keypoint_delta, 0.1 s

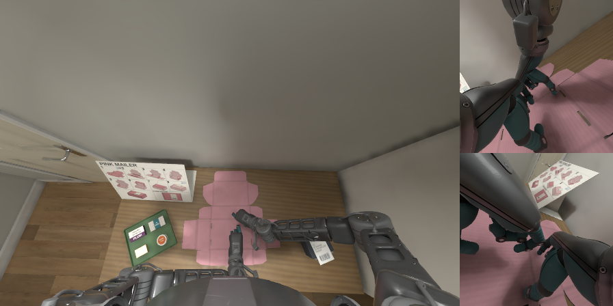R 62 935 -32, -1 100 -2, -83 0 55, 50, tips 13 5 124, 15 95 125, 6 45 63, -10 43 55. L 41 909 -114, 0 99 14, 0 14 -99, 28, tips 16 -17 107, 16 -77 107, 6 -43 74, -10 -40 66. Base. Head 0 69. Camera 951, 0 93 36, 100 0 0

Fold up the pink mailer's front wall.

R505515499491499509516500493t502511500i500486502m500500501r500500500 L500491481t500500500i500500500m500500499r500500500 B500500500 E500500
